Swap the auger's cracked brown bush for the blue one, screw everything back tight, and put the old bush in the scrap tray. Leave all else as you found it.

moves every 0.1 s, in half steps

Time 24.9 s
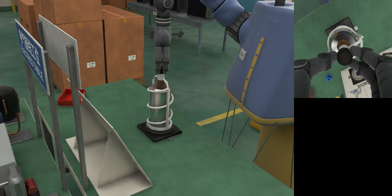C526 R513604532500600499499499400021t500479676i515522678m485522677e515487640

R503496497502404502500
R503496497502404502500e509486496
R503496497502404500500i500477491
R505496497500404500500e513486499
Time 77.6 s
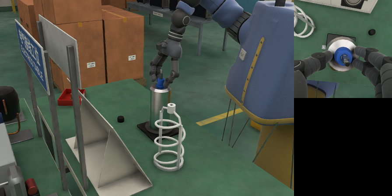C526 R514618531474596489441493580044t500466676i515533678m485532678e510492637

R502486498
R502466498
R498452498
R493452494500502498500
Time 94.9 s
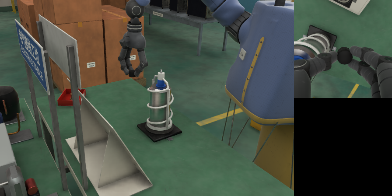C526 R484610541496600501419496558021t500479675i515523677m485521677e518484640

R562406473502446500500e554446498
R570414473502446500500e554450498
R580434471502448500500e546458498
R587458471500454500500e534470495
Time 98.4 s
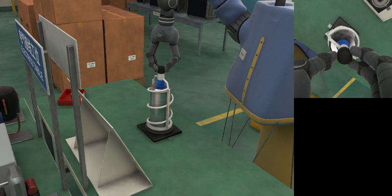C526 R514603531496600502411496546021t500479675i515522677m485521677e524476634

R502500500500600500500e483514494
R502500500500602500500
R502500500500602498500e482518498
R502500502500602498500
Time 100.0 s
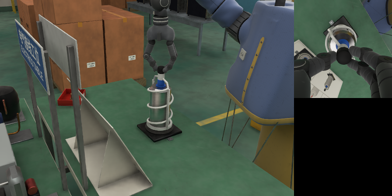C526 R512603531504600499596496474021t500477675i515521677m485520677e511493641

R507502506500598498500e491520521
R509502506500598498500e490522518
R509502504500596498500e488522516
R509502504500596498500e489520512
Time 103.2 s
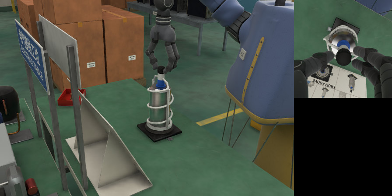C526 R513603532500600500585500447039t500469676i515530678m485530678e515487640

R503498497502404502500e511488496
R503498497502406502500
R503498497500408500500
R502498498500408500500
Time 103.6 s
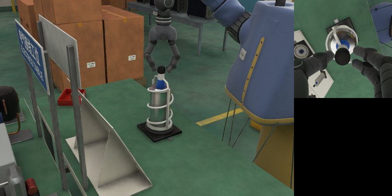C526 R513603532500600500599500513039t500469677i515530678m485530678e517485639

R502498498500406500500
R503498497500404502500
R503498497500404502500
R505498497502404502500e509488496
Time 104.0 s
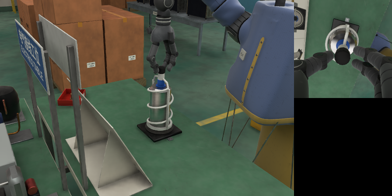C526 R513603531500600500567500574039t500469677i515530678m485530678e518484638

R505498497502404502500
R505498497500402502500e513486499
R504500499500404500500
R504498499500404500500e511488498
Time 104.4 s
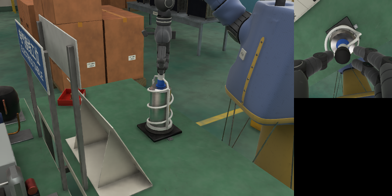C526 R513604531500600500502500600039t500469677i515530678m485530678e520480637

R503498497500402500500
R502498498500402502500e513488499
R504498499500404502500
R504498499500404502500e515488499
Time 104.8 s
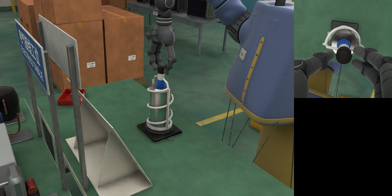C526 R514604531500600500443500582039t500469677i515530678m485530678e523477636

R504498501500402502500
R504498499500402500500
R502498500502402500500e512486494
R502498500502404502500
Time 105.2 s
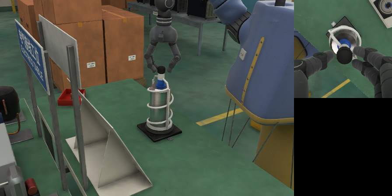C526 R514604532500600500401500515039t500469677i515530678m485530678e526474635

R502498498500428502500
R502498498500468500500
hold
R502498498500500500500
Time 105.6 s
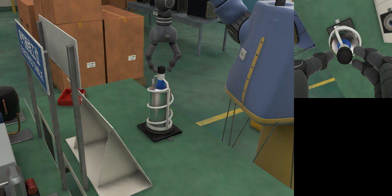C526 R514604532500600500400500491039t500469677i515530678m485530678e528473635

Rt500501499
R505498497500502500500t500506499i500491500m500492500
R503498497500506500500t500505500i500490500m500490500
R502500498500510500500i500496500m500496500
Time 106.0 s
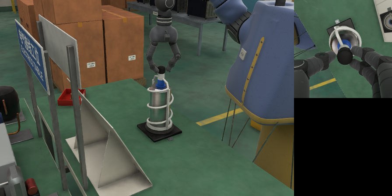C526 R514604532500600500400500494028t500474676i515525678m485524678e527473635

R502500498500512500500t500504500i500502500m500495500e500500500
R504498499500534500500t500501500i500499500m500499500
R505498497500568500500t500507497i500492498m500494498
R503498497500592500500t500517493i500483495m500486495e482518506
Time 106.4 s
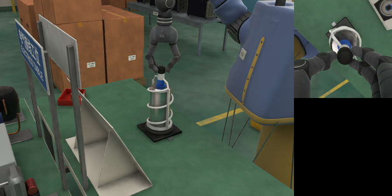C526 R514604531500600500402500520026t500476676i515525678m485523678e526474635

R500498498500598498500t500527488i500476491m500477491
R502498498500598498500t500527488i500477491e484516507
R502498498500598500500t500527487i500477491m500479492
R502498498500598500500
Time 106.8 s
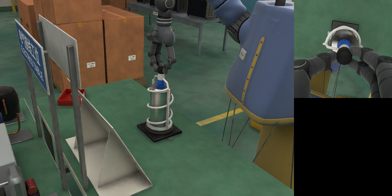C526 R514604531499600500447500585021t500478675i515522677m485520677e523477636

R502498500500598498500m500480492e486518507
R502498500500598498500t500527488
R502498500500598500500
R502498502500600500500e484516509
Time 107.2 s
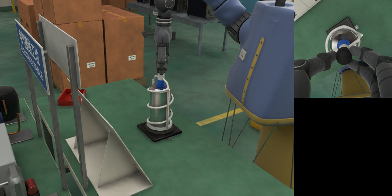C526 R513604531499600500517500599021t500477675i515521677m485519677e520481637

R502498502500598498500
R503498503500598498500t500527488i500480492m500482493e486516507
R503498505500598498500
R503498505500598500500t500526489i500481493m500484494e488516508
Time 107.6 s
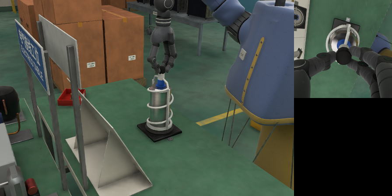C526 R513604531500600500577500563021t500477676i515521677m485519677e517484638

R503498505500598500500
R505498505500600498500t500525489i500482493e487516505
R505498505500600498500
R505498505500598498500m500485494e488516506
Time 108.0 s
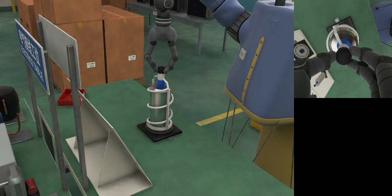C526 R512604531499600499600501496021t500477676i515521677m485519677e515487639

R507498506500598498500
R507498506500598498500e488518506
R507498506500598498500e488516506
R509498504500598498500e488516506
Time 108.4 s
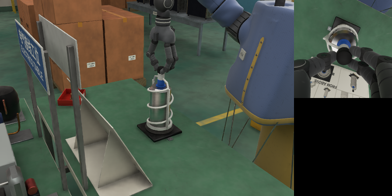C526 R512604531499600499578500437021t500477675i515522677m485520677e513489640

R509498504500598498500e487518505
R509498504500598498500t500525489i500481493m500483493e487518505
R510498502500596498500e489516504
R510498500500596498500e489516504
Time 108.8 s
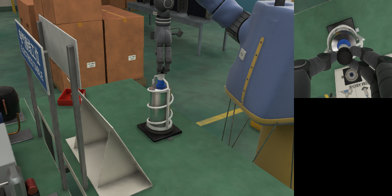C526 R513604532499600500508500400021t500478675i515522678m485521678e511492640

R510498500500598498500e489518504
R510498500500598498500e487518503
R509498498500598498500e487516503
R509498498500596498500t500522490i500479492m500481493e489516502
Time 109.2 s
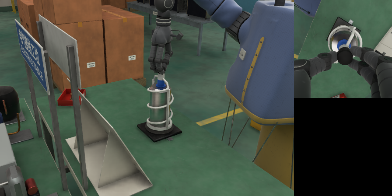C526 R513604532500600500440500420021t500479675i515523678m485521678e509495640

R507498497500578500500e491514502
R507498497500542500500
hold
R504498499
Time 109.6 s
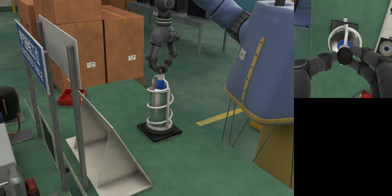C526 R513604532500600500420499440021t500479675i515523678m485521678e508496640

hold
R502498498500500500500
hold
hold
hold
R502498498500500500500
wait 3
R502498498502496500500t500516493i500484494m500486495e506492499
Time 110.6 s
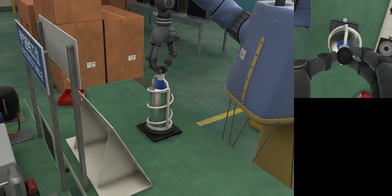C526 R513604532500600499420499440021t500479675i515523678m485521678e508497641

R504498499502492500500t500506498i500494499m500495499e513482497
R505496497502490500500t500499500i500501500m500501500e515478499
R504498499500482500500t500498500i500502500m500502500e514480501
R504498499500450500500t500497500i500503500m500503500
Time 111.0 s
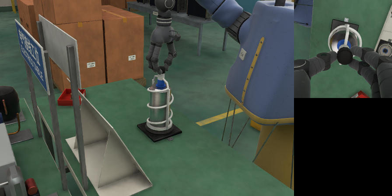C526 R513604532499600500424500435024t500477676i515525678m485523678e511492640

R502498498500420500500t500496500i500503500m500504500e512488503
R502498498500406500500t500494501i500504500m500507500
R503498497502402500500t500495501m500507500e508490500
R500498498502402500500t500496501i500502500
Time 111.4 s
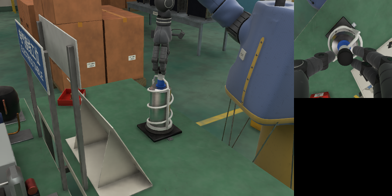C526 R513604532500600500481500402036t500471676i515530678m485529678e513489640

R500498498500402502500m500501500e510488500
R500498498500402502500
R502496498500402502500t500499500e510488500
R501498496500402500500m500499500
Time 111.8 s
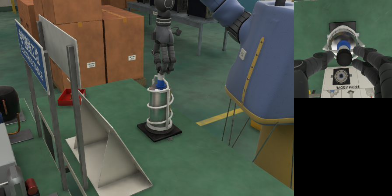C526 R513604532500600500542500409039t500469677i515530678m485531678e516486639

R501498496500404500500
R500498498502408502500
R502498498502408502500
R503498497500406502500
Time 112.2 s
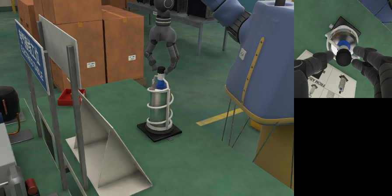C526 R513604532500600500594500466039t500469677i515530678m485530678e517485638

R503498497500404500500
R503496497500404500500e509490498
R503498497500402502500
R503498497500402502500e513486499
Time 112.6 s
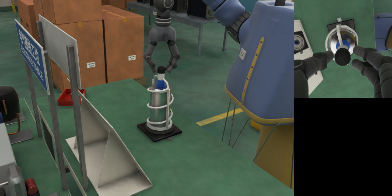C526 R513604531500600500596500527039t500469677i515530678m485530678e518483638

R503498497502402502500
R503496497500402502500
R505498497500402500500e513488499
R504498499500402500500
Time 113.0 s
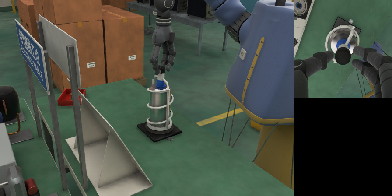C526 R513604531500600500547500588039t500469677i515530678m485530678e521479637

R505496497500402502500
R504498499500404502500e513488497
R502498498502404502500
R504498499500402502500e515486497
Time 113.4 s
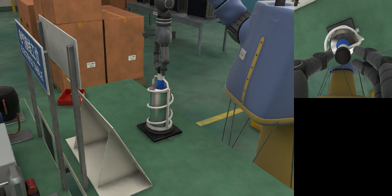C526 R513604531500600500477500597039t500469677i515530678m485530678e525476635

R504498499500402500500
R504498501500402500500
R502498498500402502500e515486497
R502498498500404502500
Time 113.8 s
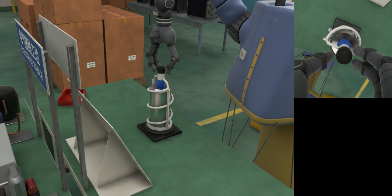C526 R514604531500600500424500565039t500469677i515530678m485530678e528473634

R504496499502404502500
R502498500502404502500e515488495
R502498498500426500500
R502498498500466500500
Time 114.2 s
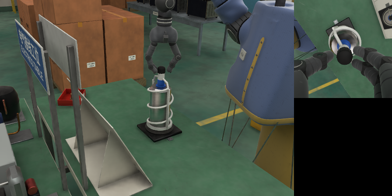C526 R514604532500600500400500496039t500469677i515530678m485530678e531470633

R502498498500492500500
R502498498
Rt500501500i500498500m500499500
R502498498500504500500t500509500i500490500m500491500
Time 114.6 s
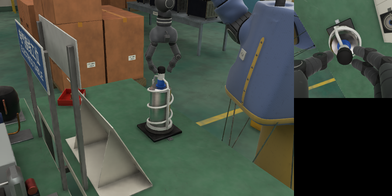C526 R514604532500600500400500492039t500469677i515530678m485530678e531470633

R502498498500506500500t500503499i500497499m500498499
R502498498500508500500t500513496i500489497m500490497
R502498498500508500500t500505500i500499499m500495500
R502498498500510500500t500499501i500501500m500497501
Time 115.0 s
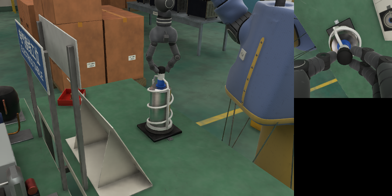C526 R514604532500600500400500497024t500477675i515524678m485523677e531471633

R502498498500514500500t500505498i500494498m500497499
R502500498500536500500t500517493i500484495m500488495e494504501
R502500498500568500500t500519492i500483495m500487495
R502498498500590500500t500519492i500484495m500487495
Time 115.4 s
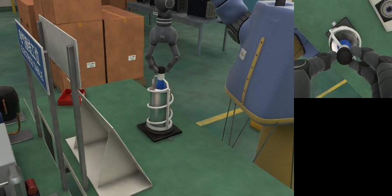C526 R514604531500600500401500517022t500478675i515523677m485522677e529471634

R502498498500598498500t500521491i500482494m500485495e482518508
R502498498500598498500t500525488i500480492m500483493
R502498498500598500500t500526487i500479492m500482493e484516507
R502498500500598500500
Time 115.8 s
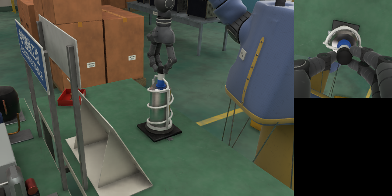C526 R513604531500600500436500577021t500478675i515522677m485521676e526475635

R502496500500598498500t500526488m500483494e484518507
R502498502500598498500
R502498502500598498500e484516509
R502498502500596500500
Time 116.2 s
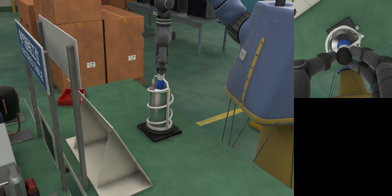C526 R513604531500600500511500599021t500477675i515521677m485520676e523478636

R503498503500596500500
R503498503500598498500e486520509
R503498505500600498500
R503498505500598498500e486516507
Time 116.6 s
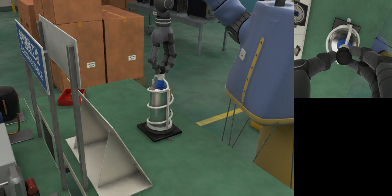C526 R513604531500600500567500574021t500477675i515521677m485520676e520481637

R503498505500598500500i500482493
R505498505500598500500
R505498505500596498500e486518507
R505498505500598498500
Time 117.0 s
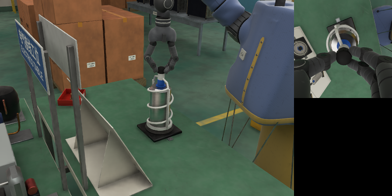C526 R512604531500600500600500503021t500477675i515521677m485520676e517484638

R507498506500598498500e488516508
R507498506500598498500e488516508
R507498504500596498500e488516506
R507498504500596500500e488518506
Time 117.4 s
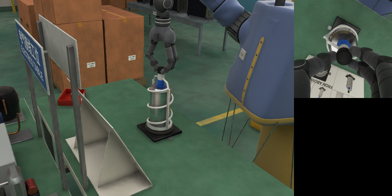C526 R512604531500600500577500437021t500477675i515521677m485520677e515487639

R509498504500598500500e488518506
R510498502500598498500e487518505
R510498502500598498500e485518503
R510498500500596498500e487518503
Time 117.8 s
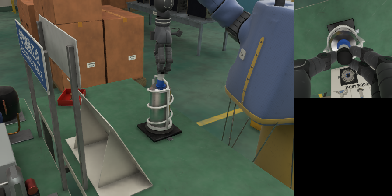C526 R513604532500600499517500401021t500479675i515522677m485521677e513490640

R508498500500596498500e487516501
R508498500500596498500e487516501
R509498498500598498500e487516501
R507498497500598498500i500479492m500481492e489518502
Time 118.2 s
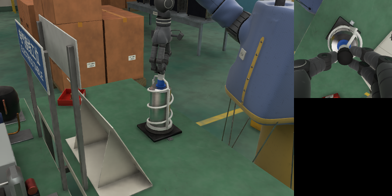C526 R513604532500600500448500414021t500479675i515523677m485522677e511493640

R507498497500580498500
R504498499500542500500
R504498499
hold
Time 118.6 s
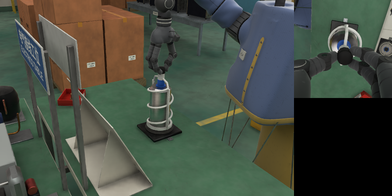C526 R513604532500600499421499439021t500479675i515523677m485521677e509494641

hold
R502498498500500500500
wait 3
R502498498502496500500t500517493i500486496m500488496
R504498499502494500500t500504498i500497499m500497499
R504498499502492498500t500499500i500501500m500501500
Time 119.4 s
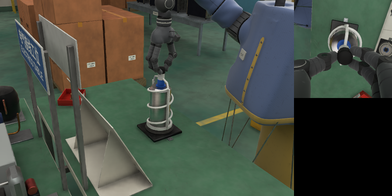C526 R513604532499600500422499437022t500479675i515524678m485522677e509494640

R504498499500492498500t500498500i500502500m500502500
R502498498500490500500t500497500i500502500m500503500
R502498498500482500500t500496500i500503500m500503500
R502498498500452500500i500503500m500503500
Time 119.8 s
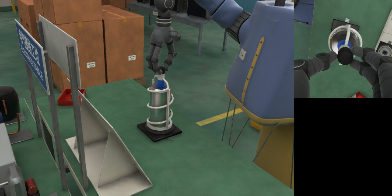C526 R513604532500600500428500431029t500475675i515527678m485526677e509494640

R502498498500422502500e508490502
R502498498502406502500t500499500i500501500
R502496498502402502500t500498501m500501501e510488500
R500498498500404500500t500497501m500502501
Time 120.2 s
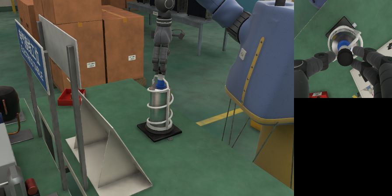C526 R513604532500600500484500401033t500473675i515529678m485527677e511492640

R500498498500404500500e510490502
R500498498500404500500t500498500i500501500
R501498496500402502500t500498500m500501500e511486498
R501498496500402502500
